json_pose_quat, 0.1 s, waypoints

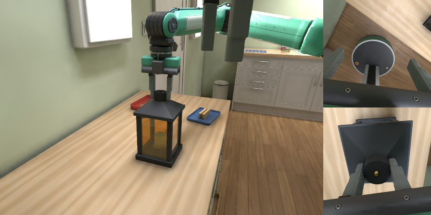R 639 -273 223, 0 0 -100, -95 32 0, 41. L 576 50 403, 0 0 -100, 0 -100 0, 110. Camera 686 373 434, -7 -93 -37, -100 7 1
{"right": {"position": [0.639, -0.273, 0.223], "rotation": [0.002, -0.582, 0.813, -0.001], "gripper": 0.041}, "left": {"position": [0.576, 0.050, 0.403], "rotation": [0.001, -1.000, 0.000, 0.001], "gripper": 0.110}}

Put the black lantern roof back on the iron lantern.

{"right": {"position": [0.638, -0.273, 0.216], "rotation": [-0.004, -0.582, 0.813, 0.001], "gripper": 0.031}, "left": {"position": [0.576, 0.051, 0.403], "rotation": [0.000, -1.000, 0.000, 0.000]}}
